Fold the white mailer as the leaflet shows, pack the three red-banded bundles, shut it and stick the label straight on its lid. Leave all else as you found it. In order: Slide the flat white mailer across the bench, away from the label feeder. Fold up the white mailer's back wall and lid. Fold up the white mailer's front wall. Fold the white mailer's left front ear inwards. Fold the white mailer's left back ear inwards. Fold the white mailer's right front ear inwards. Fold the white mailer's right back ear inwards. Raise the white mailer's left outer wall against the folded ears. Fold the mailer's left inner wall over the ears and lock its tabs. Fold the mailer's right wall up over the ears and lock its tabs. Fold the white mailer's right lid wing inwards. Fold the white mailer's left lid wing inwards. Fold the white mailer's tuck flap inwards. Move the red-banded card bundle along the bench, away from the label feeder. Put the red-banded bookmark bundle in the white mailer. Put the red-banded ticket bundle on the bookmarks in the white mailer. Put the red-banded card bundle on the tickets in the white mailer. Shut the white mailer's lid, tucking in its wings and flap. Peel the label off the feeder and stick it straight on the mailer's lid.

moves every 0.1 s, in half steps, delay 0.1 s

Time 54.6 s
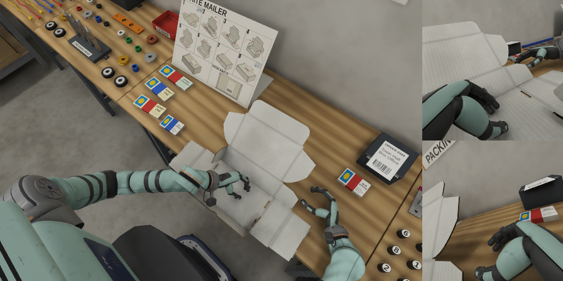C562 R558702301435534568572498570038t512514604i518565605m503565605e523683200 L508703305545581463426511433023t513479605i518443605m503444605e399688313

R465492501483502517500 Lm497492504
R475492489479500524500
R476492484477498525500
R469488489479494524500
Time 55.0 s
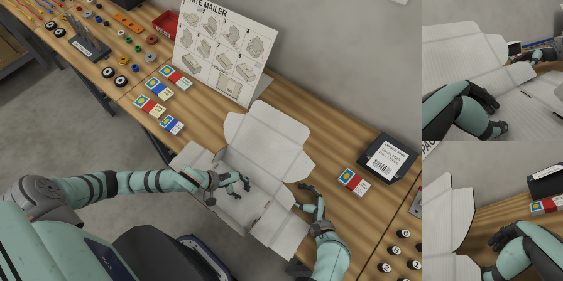C562 R550701302432534565571512569038t512514604i518565605m503565605e524682196 L507703305545581463426511433023t513479605i518443605m503443605e399688313

R462486496479488521500
R459490507484488516500
R458496523492492508500t501498501 Lm497492505
R460500534499494501500t501497501
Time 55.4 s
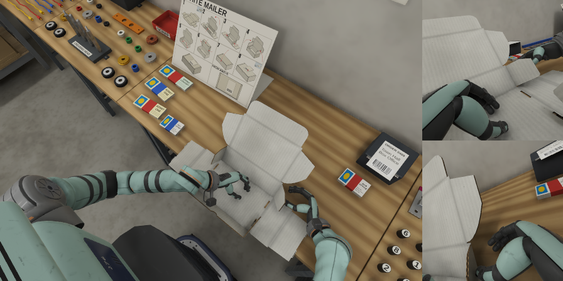C562 R541699301423531556564532570037t512515604i518565605m503565605e529679194 L507703305545581463426511433023t513479605i518443605m503443605e399688313

R463502540503498497500
R477500528503500497500
R492500511 Lm496491504
hold
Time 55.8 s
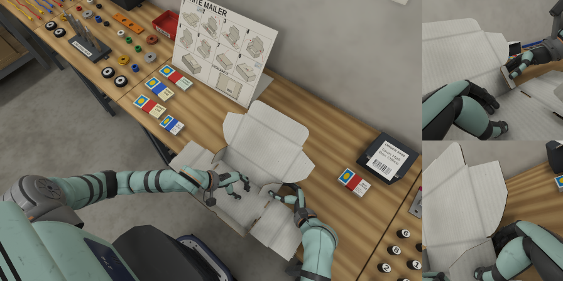C562 R534699307422531554562532572040t513513605i518565605m503565605e527680198 L507703305545581463426511433023t513479605i518443605m504443605e399688313

hold
hold
Rt500501500
Lm497491504
hold
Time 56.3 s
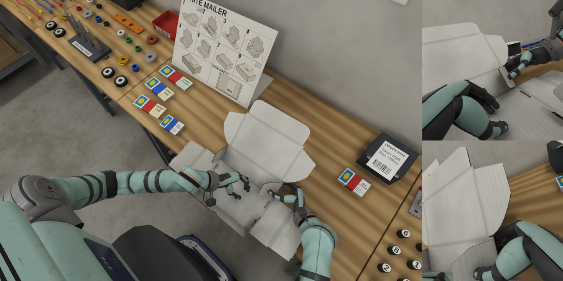C562 R534699307422531554562532572040t513512605i518565605m503565605e527680199 L507703305545581463426511433023t513479605i518443605m503443605e399688313

R500502503t500501499
hold
Rt500501499
hold
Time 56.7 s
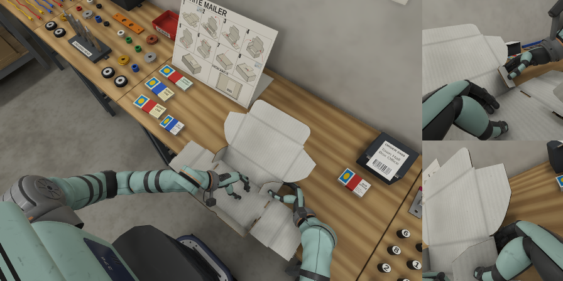C562 R534700308422531554562532572039t513513604i518565605m503565605e527680199 L507703305545581463426511433023t513479605i518443605m503443605e399688313

R499498504503500497500t499500500i500497500m500497500
R487496507513500487500i500492500m500491500
R476496510521500479500t499501500i500496500m500497500
R477496508523500480500t500508500m500501500 Lm497491505
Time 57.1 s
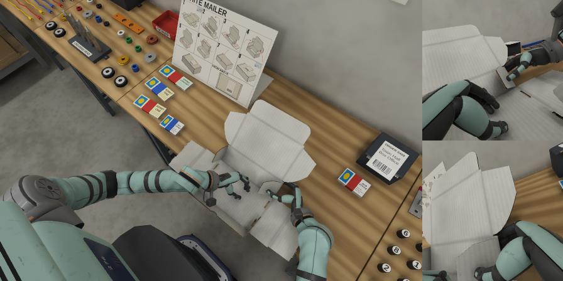C562 R532699308424533556564523574035t513513604i518560605m503560605e525681198 L507703305545581463426510433023t513479605i518443605m503443605e399688313

R482496504520500483500
R484496504517500483500t501509500i500498500m500499500
R486496503517500483500
R486496500518496484500t500505499i500497499m500497499
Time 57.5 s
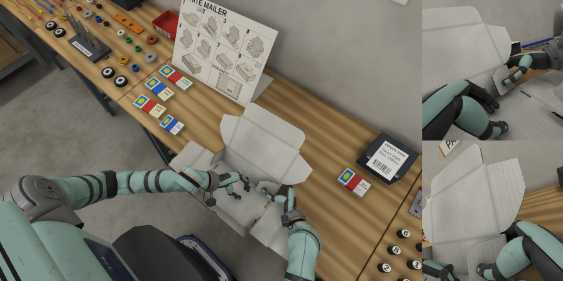C562 R528699309428534561566503575028t513520604i518560605m503561605e519686197 L507703305545581463426511433023t513479605i518443605m503443605e399688313

R487496499520492483500t500505499i500496499m500497499
R492496497520490483500m500497499
R490496496518490484500t500504499
R489494497517490483500t500504499i500498500m500498500
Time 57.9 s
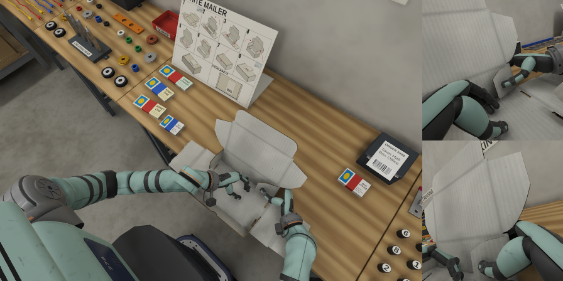C562 R526698308429534562560484578020t513524604i518556604m503557604e514688197 L507703305545581463426511433023t513479605i518443605m503443605e399688313

R489494497516492484500t500505499i500496500m500498500
R492494500510494490500t501505499i500495499m500498500
Rt501506499i500493499m500497500
Rt501506499i500492498m500497500 Lm497490505
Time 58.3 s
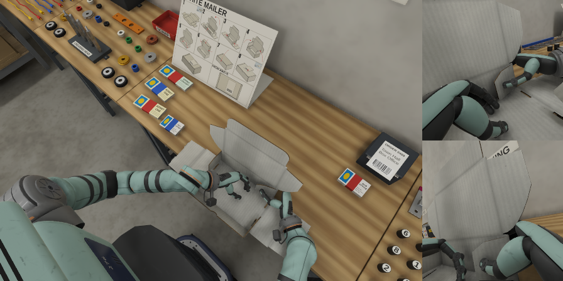C562 R525698307429533562555471578015t513527603i517556605m504555604e510690197 L508703305545582463426510433023t513479605i518443605m503443605e399688313

Rt500506499i500491498m500497500
R496496504t500506498i500490497m500497499 Lm497489505
Rt500506498i500489497m500497499
Rt500506498i500489497m500497499
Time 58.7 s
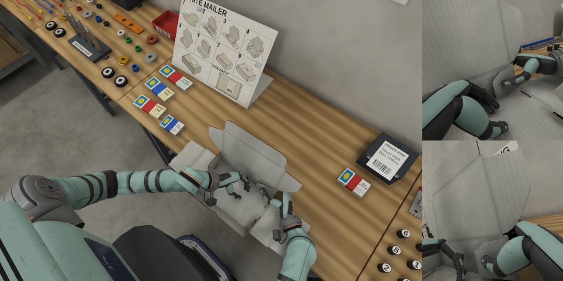C562 R525698307429533563555471578007t513532602i518552604m504551604e510690198 L508703305545582463426510433023t513479605i518443605m503443605e399688313

Rt501508497m500497499
Rt501510497i499490497
Rt501511496i499489496m500497499
Rt501512496
R499500504t501514495i500487496m500497500
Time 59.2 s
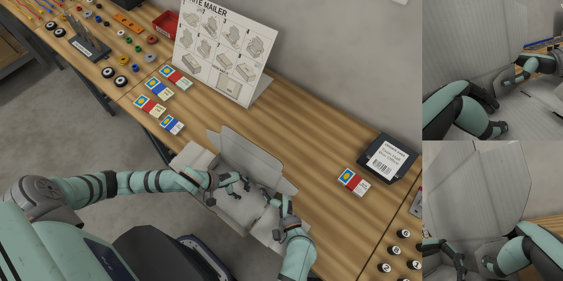C562 R524697307429534562555471578005t513532602i517551604m504548603e510690198 L507703305545581463426510433023t513479605i518443605m504443605e399688313

R497506503t502515494i500486495 Lm496489505
R496508501t502516493i500485494m500496499
R496512501t501517493i499483493m500495498
L492512506
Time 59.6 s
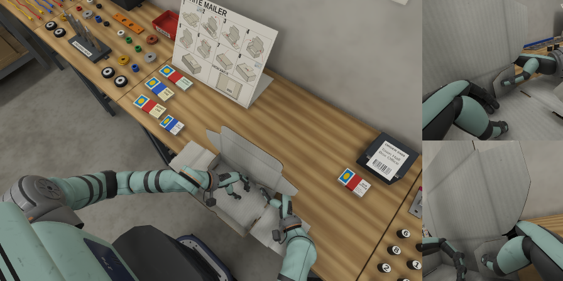C562 R524698307429534562555471578003t514533602i518551605m503547603e510690198 L507703305545581463426511433023t513479605i518443605m503443605e399688313

L479496513
Rt498516493i499482492m501494497 L466472520m497492503
L456444521
L449424517m502505498
